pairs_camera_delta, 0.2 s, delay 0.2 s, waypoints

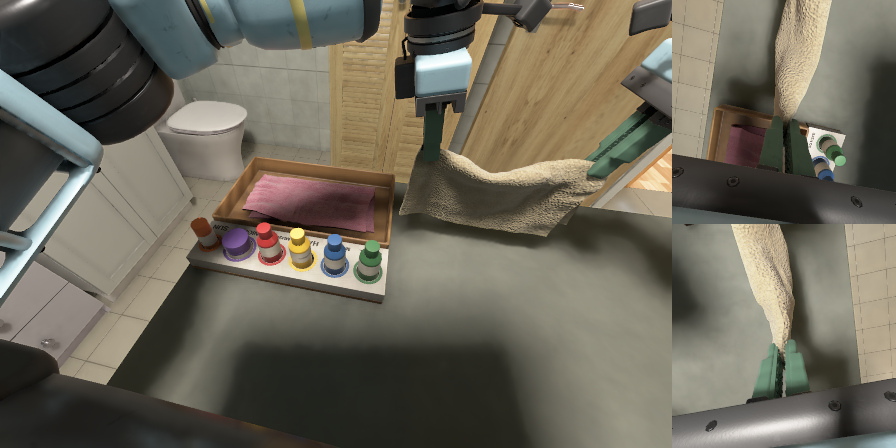R 336 -76 323, -20 62 76, 18 -74 65, 5. L 131 -103 347, 20 67 71, -18 74 -65, 5. Base. Head 11 49. Camera 375, 0 -66 -75

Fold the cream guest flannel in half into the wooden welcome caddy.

R: position x=-60 y=-23 z=+20 rotation rx=+0.1 ry=-0.1 rz=+0.1 grip=+1 | L: position x=-60 y=-23 z=+20 rotation rx=-0.2 ry=-0.2 rz=+0.1 grip=-5 | base forward=+0 left=+0 turn_left=+0.0 | head pan=-0.1 tilt=+0.0
